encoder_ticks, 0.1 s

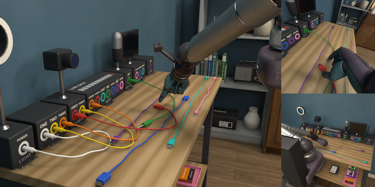R joints -80 76 -59 121 49 19 99, 456 39 854, 46 0 -89, -1 -100 -1, 22, tips 15 21 125, 15 73 126, 7 44 74, -10 40 66, -21 39 60. Torso joints 728. Base. Camera 184 998 1196, 33 -89 -32, -94 -35 0
1143,2918,1380,3428,2601,2267,3178,22,15,21,125,15,73,126,7,44,74,-10,40,66,-21,39,60,728,0,0,2048

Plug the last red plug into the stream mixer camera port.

1133,2928,1364,3420,2598,2300,3198,20,15,24,124,15,70,125,7,44,73,-10,40,66,-21,39,60,728,0,0,2048
